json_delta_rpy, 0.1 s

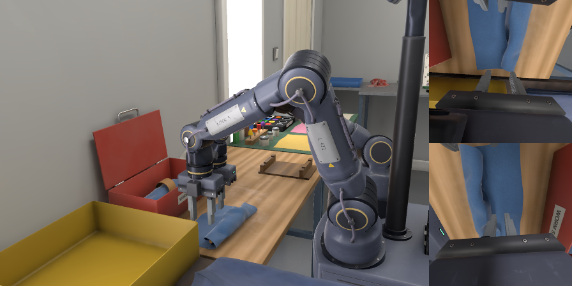R 444 165 61, 0 0 -100, 100 0 0, 17. L 421 292 81, 0 0 -100, -100 0 0, 42. Camera -61 1112 560, 45 -85 -28, -89 -46 -4

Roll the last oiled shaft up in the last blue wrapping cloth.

{"right": {"position": {"x": -7.0, "y": 0.1, "z": 0.8}}}
